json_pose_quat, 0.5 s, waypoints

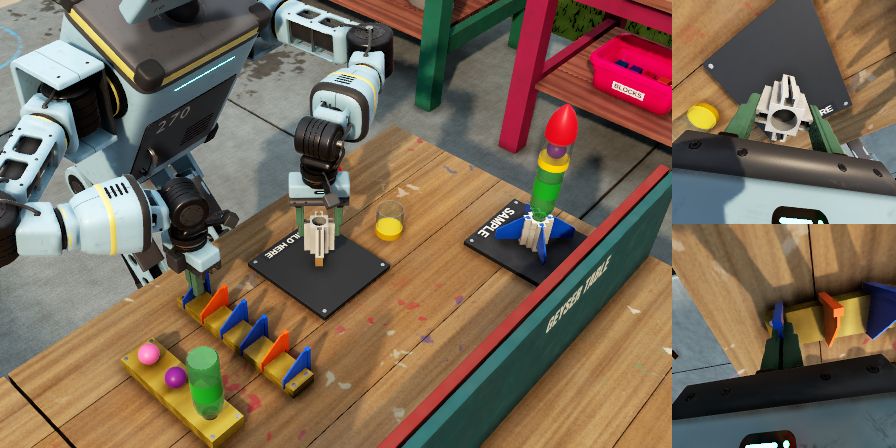R 379 -272 44, 0 0 -100, 100 -9 0, 2. L 503 -53 110, 2 -2 -100, -77 -64 -1, 58. Base. Camera 1185 -928 1105, -44 60 -66, 80 61 2
{"right": {"position": [0.379, -0.272, 0.044], "rotation": [0.002, -0.737, -0.676, 0.000], "gripper": 0.002}, "left": {"position": [0.503, -0.053, 0.110], "rotation": [0.003, 0.905, -0.426, 0.013], "gripper": 0.058}, "base": [0.000, 0.000, 0.000]}

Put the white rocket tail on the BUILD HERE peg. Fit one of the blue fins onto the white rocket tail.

{"right": {"gripper": 0.003}, "left": {"position": [0.502, -0.052, 0.074], "gripper": 0.055}}
